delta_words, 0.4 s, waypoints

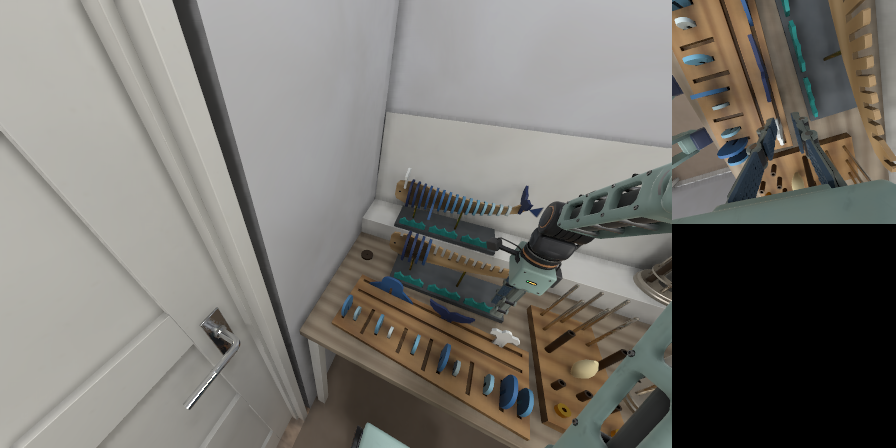R 427 555 333, 0 100 1, 51 0 86, 28. Base. Camera 699, 0 64 76, 100 0 0

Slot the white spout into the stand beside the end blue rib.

R right 27 down 26 near 43 cw 1 close 6 B500500500
